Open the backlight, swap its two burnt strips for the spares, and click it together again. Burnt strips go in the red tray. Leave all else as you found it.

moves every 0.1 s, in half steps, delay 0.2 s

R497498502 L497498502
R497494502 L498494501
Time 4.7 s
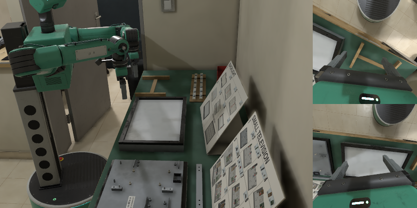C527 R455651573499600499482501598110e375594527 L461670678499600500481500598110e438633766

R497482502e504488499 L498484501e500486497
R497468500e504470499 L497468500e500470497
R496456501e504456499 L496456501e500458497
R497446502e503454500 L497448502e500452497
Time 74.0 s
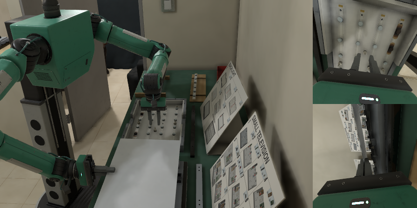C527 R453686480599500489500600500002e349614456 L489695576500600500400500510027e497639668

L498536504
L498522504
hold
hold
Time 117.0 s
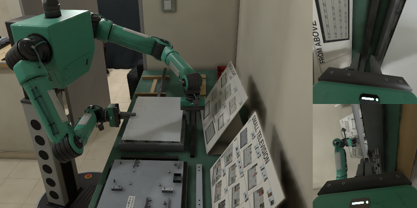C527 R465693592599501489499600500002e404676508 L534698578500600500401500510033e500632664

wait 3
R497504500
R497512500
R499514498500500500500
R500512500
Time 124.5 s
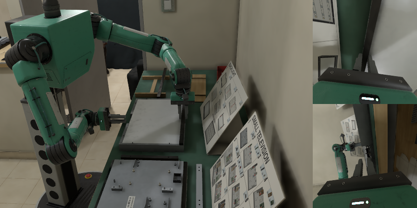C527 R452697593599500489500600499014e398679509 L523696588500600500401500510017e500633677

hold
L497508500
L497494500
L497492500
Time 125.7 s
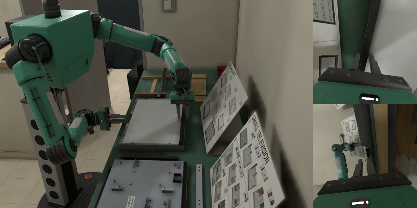C527 R452697593599500489500600499014e398679509 L523695588500600500401500510030e500632677

hold
hold
R500470500 L496470508
R500438497e515488490 L494444522500500500503
R503412490e515482480 L487442558
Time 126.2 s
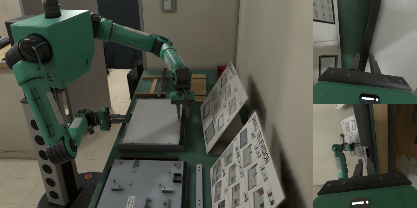C527 R453697593599500489500600499014e398679509 L523695588500600500401500510030e500632677

R508400478500502500500e491488472 L481462596
R523404454502508506500e485484461 L477480620
R539422429504514512500e497472451 L473494628
R557458404507520515500e502462448 L473500628
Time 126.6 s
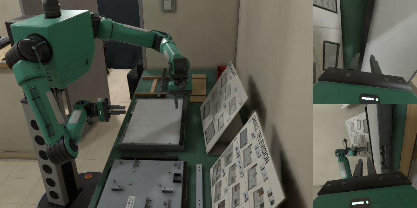C527 R454681590599501489499600499014e399677505 L521685599500600500401500510033e500628690

R567490391509526521500e498462448 L475502627
R566506383510530525500e493464452 L473500628
R558508379513532526500e490464452 L471498629
R545508376513532526500e486462453 L473500628
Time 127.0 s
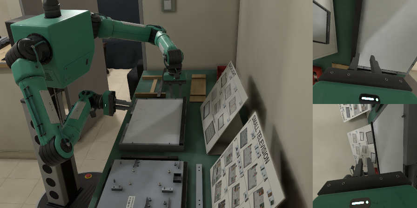C527 R465671572596513476487599505014e398670495 L516685626501600500401501510033e491625716

R537508372513532526500e481462454 L473500628
R528510367514534525500e477464454 L473500628
R519508366517536525500e477464457 L475498627
R511508365520538525500e474464460 L473498625
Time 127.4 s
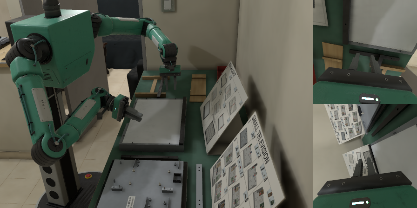C527 R476673546584534457471594518014e395662484 L510685654501600500401501510033e476617739

R505508367524538524500e473464463 L473498625
R495510367530540525500e473460463 L472500626
R487508370534544527500e479456463 L473500625
R484508378537546524500e479462470 L476506618
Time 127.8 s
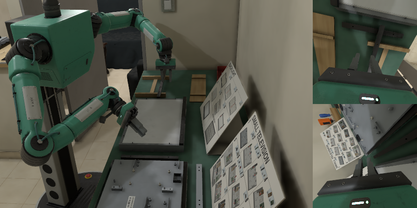C527 R480675517562555444463584540014e389654476 L505685681500600500401501510033e456606757

R482508390541544524500 L479514603
R479510405544544521500 L485528568
R480508419546544517500 L492536532
R483508432548542516500 L497526510
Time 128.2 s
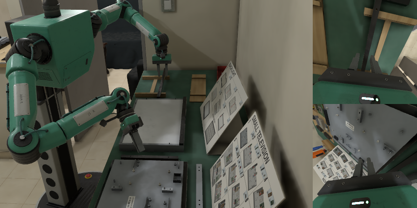C527 R477676491532578447468562572014e384646469 L500686706500600500401501510033e439594765

R483506440548540513500
R483504450549538510500
R485502458547536509500
R491500472538528506500
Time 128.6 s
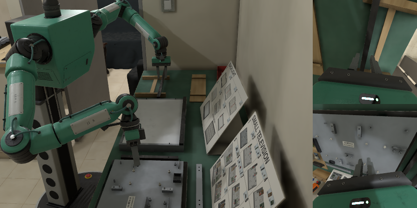C527 R473678476508596472489529595014e381645467 L499692710500600500401500510033e438593766

R494500482524520504500
R495500491511510501500
hold
R497498500
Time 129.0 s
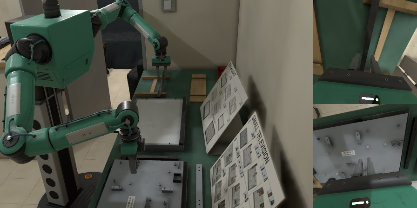C527 R471678470500600499510501600014e381645467 L499691710500600500401500510033e438593766

hold
hold
hold
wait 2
L497512500500502500500
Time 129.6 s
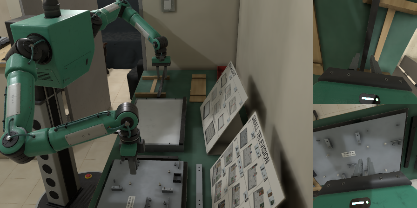C527 R471678469500600500511500599014e381645467 L499692710500600500401500510033e438593766

L496526498
L496532498
L497528500
L499514498500500500500
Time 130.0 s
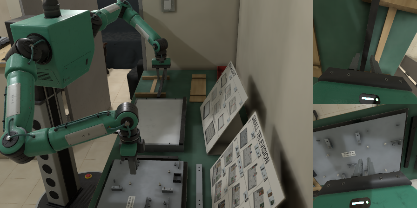C527 R471678469500600500511500599014e381645467 L499695710500600500401500511033e439594765

hold
L498498501
L498498501500500500467
hold
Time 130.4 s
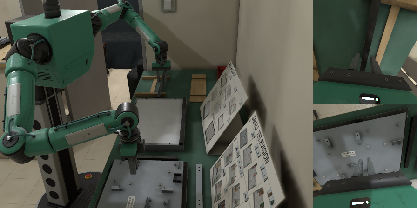C527 R471678469500600500511500599014e381645467 L499698710500600500401500511033e441596765

hold
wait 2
L497490500
L497480500
L497476500
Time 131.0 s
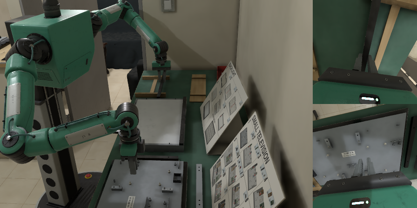C527 R471678469500600500511500599014e381645467 L499698710500600500401500511017e441596765

L499478498
L498484501
L498492501
hold
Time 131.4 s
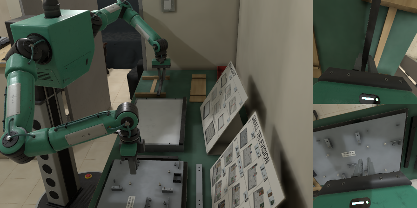C527 R471678469500600500511500599014e381645467 L499694710500600500401500511017e439594765

hold
L495470491
L487446474
L474448437
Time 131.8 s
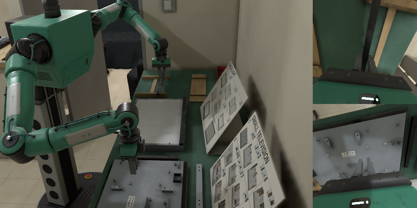C527 R471678469500600500511500599014e381645467 L499693710500600500401500511017e439594765

L461470401
L458486381
L455494378
L452496377
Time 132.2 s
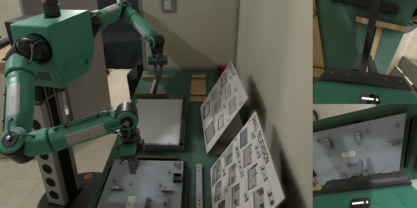C527 R471678469500600500511500599014e381645467 L493685694500600500401500511017e441595765

L452498377e586564451
L452498377e595566433
L452496377
L452496377498500501500
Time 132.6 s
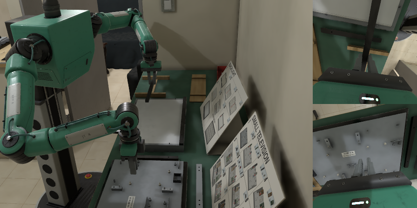C527 R471678469500600500511500599014e381645467 L484684668500600500401500511017e457608757

L454498376
L452498377
L452498377
L452498377e566558357
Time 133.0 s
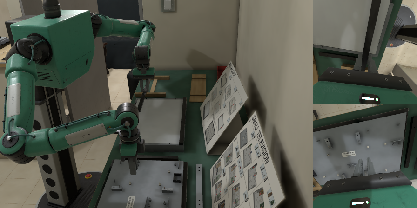C527 R471678469500600500511500599014e381645467 L474684641499600500401499511017e477623737

L454498379e555548350
L454496379
L456498385
L463512407
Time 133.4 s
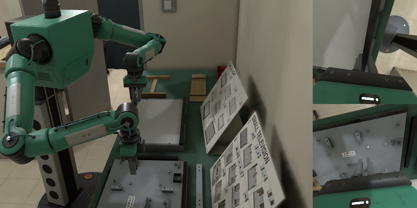C527 R471679469500600500511500599014e381645467 L465684615500600500401499511017e491636707

L473526433
L484536464497500500500
L492536486
L497524500
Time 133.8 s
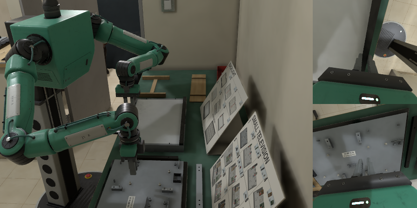C527 R471679469500600500511500599014e381645467 L458688596500600500401500511017e494644682

hold
hold
hold
hold
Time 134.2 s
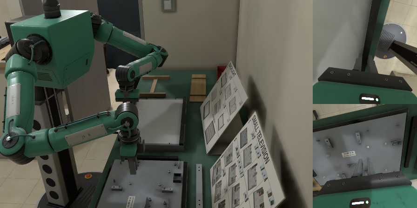C527 R471678469500600500511500599014e381645467 L458693595500600499401500511017e493646680

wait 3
L500498503
hold
hold
L500504503
L498510501
L498512501
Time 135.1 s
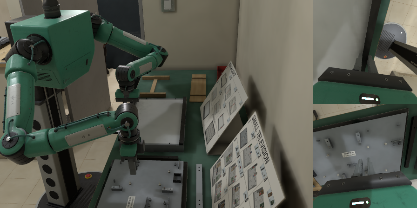C527 R471679469500600500511500599014e381645467 L458692595500600499401500511017e493646680

L498512501
L500508503
L498502501500500500500
hold
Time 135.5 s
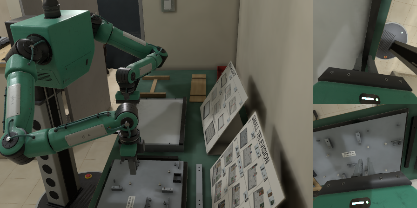C527 R471679469500600500511500599014e381645467 L458695595500600500401500511017e492647681

hold
L498512501
L498522501
L498522501
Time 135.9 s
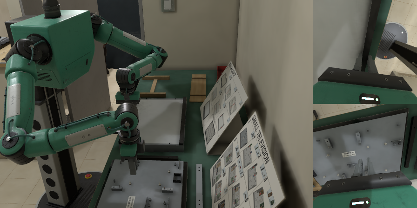C527 R471679469500600500511500599014e381645467 L458696595500600500401500511017e492647681

hold
hold
hold
hold
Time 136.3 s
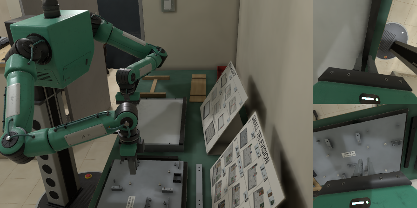C527 R471679469500600500511500599014e381645467 L458696595500600500401500511017e492648681

L497508500
L498496501
L497492500
hold
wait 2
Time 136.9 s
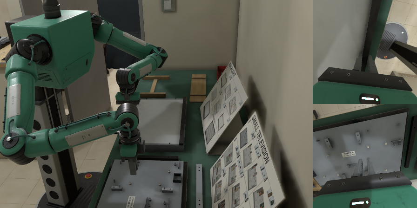C527 R471679469500600500511500599014e381645467 L458696595500600500401500511017e492648681

L497492500500500500513
hold
hold
hold
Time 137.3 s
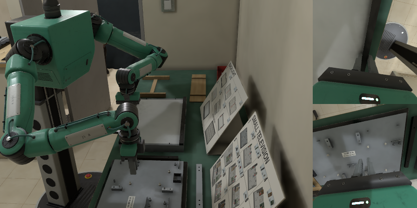C527 R471678469500600500511500599014e381645467 L458696595500600500401500511029e492648680

hold
hold
hold
R505500532500500500519e512498503 L502470509500504500500
R512504567e520494502 L510444520500512500503
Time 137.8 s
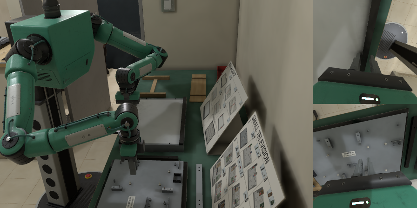C527 R471679469500600500511500599014e381645467 L458695595500600500401500511030e492647680

R519508599e534506511 L530444548500532500500
R522510620e545512518 L546464575500550500500
R525512630e553514522 L556482591500562500500
R525510630e558516528 L558494594500566500500
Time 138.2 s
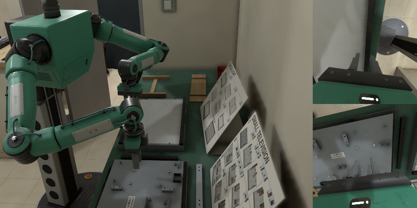C527 R474681484500600500511500599033e384645468 L462686601500600500404500527033e495641685

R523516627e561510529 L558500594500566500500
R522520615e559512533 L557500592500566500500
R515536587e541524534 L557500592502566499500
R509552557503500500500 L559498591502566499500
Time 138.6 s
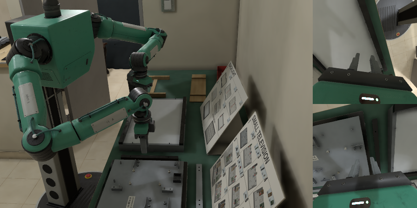C527 R480684511500600499511501599033e395648473 L475685621500600499427500568033e493629709

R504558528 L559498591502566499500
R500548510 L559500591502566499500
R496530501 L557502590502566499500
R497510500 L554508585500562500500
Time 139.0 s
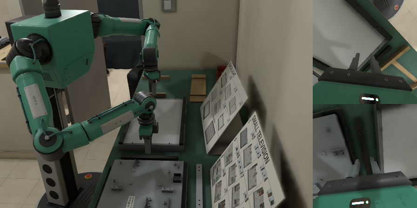C527 R482695521499600500511500599033e401653479 L488685641500600500467500594033e484618730

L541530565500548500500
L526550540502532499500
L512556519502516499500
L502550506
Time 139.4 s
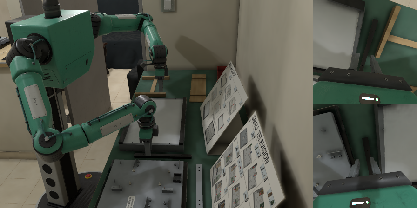C527 R482697521500600500511500599033e400654480 L498689657499600500506500600033e473612743

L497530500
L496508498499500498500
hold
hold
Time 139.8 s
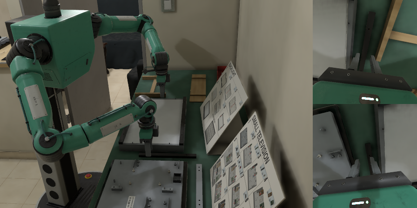C527 R482697521500600500511500599033e400654480 L499698658500600500510500599033e473615743

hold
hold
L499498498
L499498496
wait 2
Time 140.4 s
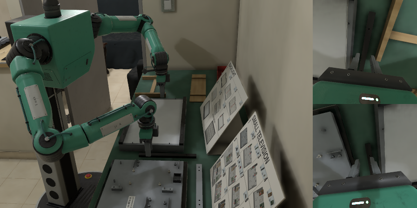C527 R482697521500600500511500599033e400654480 L499698658500600500511500599033e473615743

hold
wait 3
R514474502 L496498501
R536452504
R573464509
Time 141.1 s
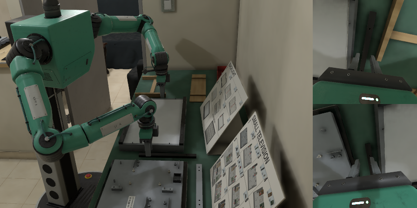C527 R482697521500600500511500599033e400654480 L499698658500600500511500599033e473615743

R594494513
R574524510
R536538504499500498500
R507530499
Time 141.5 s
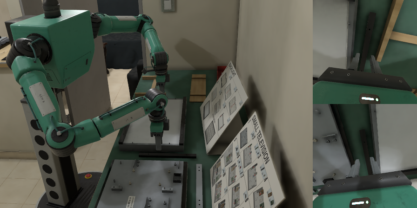C527 R496692523499600501511500599033e412652486 L499698658500600500510500599033e473615743

hold
hold
hold
hold
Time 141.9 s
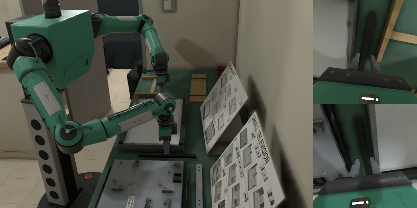C527 R501697524500600500511500599033e415653489 L499698658500600500511500599033e473615743

hold
hold
hold
hold
R499498498500500500497 L497512500
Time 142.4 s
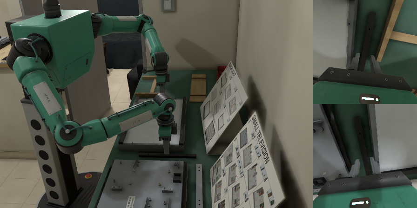C527 R501697524500600500511500599033e415653489 L499698658500600500511500599033e473615743

R499500498 L496526498
R498512501 L496530498
R497526500 L499526498
R497530500 L499516498
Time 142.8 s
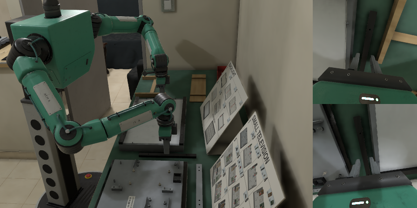C527 R501698523500600500511500599030e415653489 L498702658500600500511500599033e473616742

R497526500
R497516500
hold
hold
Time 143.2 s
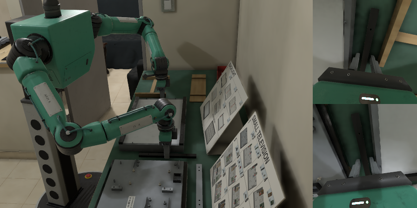C527 R501704524500600500511500599030e415655490 L499705658500600500511500599033e474618742

L497498500501500502467
hold
hold
hold
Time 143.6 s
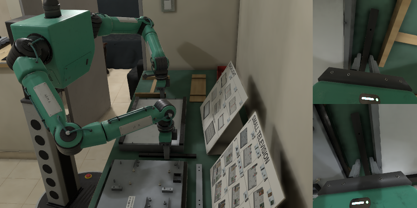C527 R501704524500600500511500599030e414655490 L499705658499600500510500599017e474618741

R497498500500498500470 L497496500
L497488500
R497496500 L497480500
R497490500 L499478498
R499480498 L500478500
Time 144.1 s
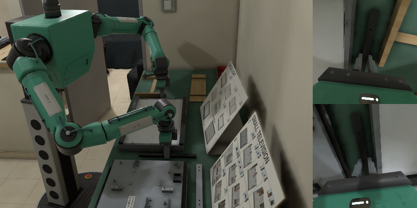C527 R501704524500600500510500599017e414655490 L498704658499600500511500599017e474618742

R499476498 Le504490499
R497478500 L497492500
R497488500
hold
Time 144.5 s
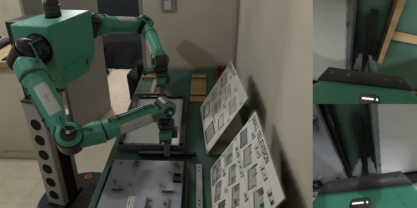C527 R501701524500600500510500599017e415654490 L499700658499600500511500599017e474616742

hold
R492468503 L499474498
R482442509e502482486 L497452492
R449450532500502500500e485494484 L491452469
